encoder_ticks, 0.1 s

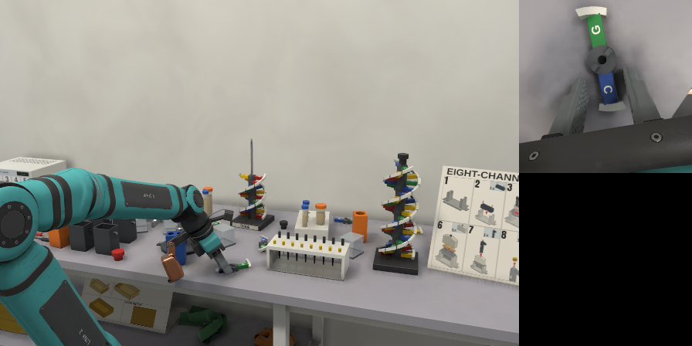R joints -12 -31 140 -24 52 -126, 411 2 17, 40 -24 -88, -50 -86 0, 37. Base. Camera -493 -777 590, 78 57 -25, 58 -81 -1
1914,1695,3644,1779,2637,610,37,0,0,2048

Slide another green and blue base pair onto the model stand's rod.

1912,1695,3645,1779,2637,612,0,0,0,2048
